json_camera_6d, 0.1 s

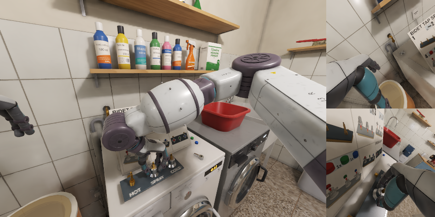R -41 246 453, 0 95 31, 81 -18 55, 26, tips 17 32 153, 31 77 155, 6 79 155. L -400 89 278, 0 95 31, 42 28 -86, 119, tips 22 14 152, 30 -130 154, 6 -130 154. Base. Head -25 18. Camera 434, 0 -95 -31
{"right": {"position": [-0.041, 0.246, 0.453], "rotation": [-0.583, -0.249, 0.773, 0.812, -0.184, 0.554], "gripper": 0.026, "thumb": [0.017, 0.032, 0.153], "index": [0.031, 0.077, 0.155], "middle": [0.006, 0.079, 0.155]}, "left": {"position": [-0.400, 0.089, 0.278], "rotation": [0.906, -0.134, 0.402, 0.424, 0.284, -0.860], "gripper": 0.119, "thumb": [0.022, 0.014, 0.152], "index": [0.030, -0.130, 0.154], "middle": [0.006, -0.130, 0.154]}, "base": [0.000, 0.000, 0.000], "head": [-0.437, 0.320]}

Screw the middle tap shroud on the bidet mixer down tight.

{"right": {"position": [-0.041, 0.246, 0.452], "rotation": [-0.831, -0.175, 0.528, 0.556, -0.257, 0.790], "gripper": 0.030, "thumb": [0.017, 0.029, 0.153], "index": [0.031, 0.079, 0.155], "middle": [0.006, 0.082, 0.155]}, "left": {"position": [-0.399, 0.089, 0.278], "rotation": [0.906, -0.134, 0.402, 0.424, 0.285, -0.860], "gripper": 0.119, "thumb": [0.022, 0.014, 0.152], "index": [0.030, -0.130, 0.154], "middle": [0.006, -0.130, 0.154]}, "base": [0.000, 0.000, 0.000], "head": [-0.437, 0.320]}
